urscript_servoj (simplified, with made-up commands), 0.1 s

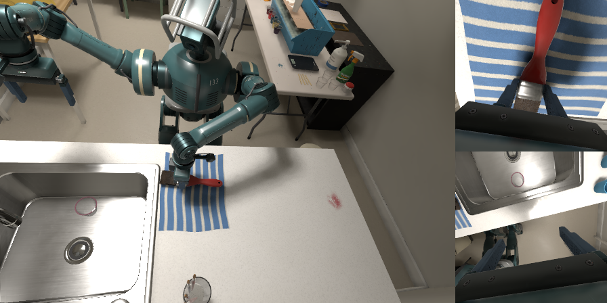R joints -5 125 32 85 -54 115 -165, 344 -424 242, 0 0 -100, 0 -100 0, 110. L joints 123 -2 -119 73 -49 77 -36, 474 -44 21, 0 1 -100, 99 -11 -1, 50. Torso joints 266. Base. Camera 849 -53 757, -55 20 -81, 8 98 19
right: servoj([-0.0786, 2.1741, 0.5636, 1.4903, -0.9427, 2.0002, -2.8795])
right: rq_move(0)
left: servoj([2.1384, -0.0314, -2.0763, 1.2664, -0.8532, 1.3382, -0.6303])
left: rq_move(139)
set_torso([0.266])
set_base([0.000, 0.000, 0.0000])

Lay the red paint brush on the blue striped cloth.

left: servoj([2.1319, -0.0307, -2.0796, 1.2721, -0.8582, 1.3307, -0.6274])
left: rq_move(90)
